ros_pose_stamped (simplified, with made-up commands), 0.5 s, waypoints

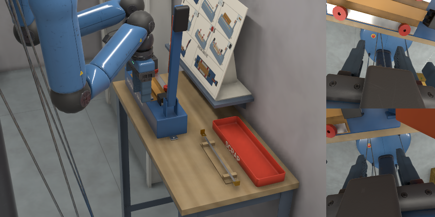R 352 -18 146, 0 0 -100, 0 -100 0, 56. L 376 120 146, 0 0 -100, 0 -100 0, 56. Base. Camera -131 -1344 974, 33 78 -53, 92 -38 0
right_pose: {position: {x: 0.3517, y: -0.0183, z: 0.1459}, orientation: {x: 1.000, y: 0.000, z: -0.001, w: 0.001}}
right_gripper: {position: 0.0560}
left_pose: {position: {x: 0.3760, y: 0.1197, z: 0.1459}, orientation: {x: 1.000, y: 0.000, z: -0.001, w: 0.001}}
left_gripper: {position: 0.0560}
base: {forward: 0.0000, left: 0.0000, turn_left: 0.000}

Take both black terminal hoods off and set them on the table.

right_pose: {position: {x: 0.3501, y: -0.0193, z: 0.1465}, orientation: {x: 1.000, y: 0.000, z: 0.000, w: 0.000}}
left_pose: {position: {x: 0.3745, y: 0.1187, z: 0.1467}, orientation: {x: 1.000, y: 0.000, z: 0.000, w: 0.000}}
base: {forward: 0.0407, left: 0.0459, turn_left: 0.109}
